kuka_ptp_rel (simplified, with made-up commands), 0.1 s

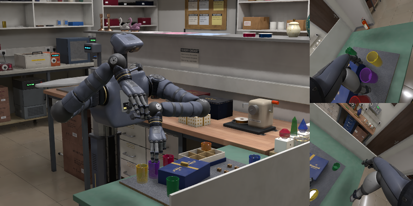R joints 85 54 -45 102 69 -103 36, 549 -307 356, 0 0 -100, 100 0 0, 96, tips 15 -12 123, 21 106 124, 4 106 125, -13 107 122, -28 104 102. L joints 74 8 -83 106 44 -79 60, 447 -133 109, 0 0 -100, -79 61 0, 77, tips 15 -1 125, 23 -93 125, 6 -93 126, -10 -40 66, -21 -39 60. Torso joints 691. Base. Camera 1796 -1343 737, -73 66 -21, 67 74 -1

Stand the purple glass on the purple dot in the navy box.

R: PTP_REL {A1 0.03, A2 -0.06, A3 -0.02, A4 -0.01, A5 -0.02, A6 -0.03, A7 0.03}
L: PTP_REL {A1 -0.52, A2 0.10, A3 -0.38, A4 -0.15, A5 -0.61, A6 0.44, A7 0.01}
L: GRIP(73.1)
L: SET_thumb({thumb_x -0.1, thumb_y -3.4, thumb_z 0.0})
L: SET_index({index_x 0.0, index_y 4.1, index_z 0.0})
L: SET_middle({middle_x 0.0, middle_y 4.2, middle_z 0.0})
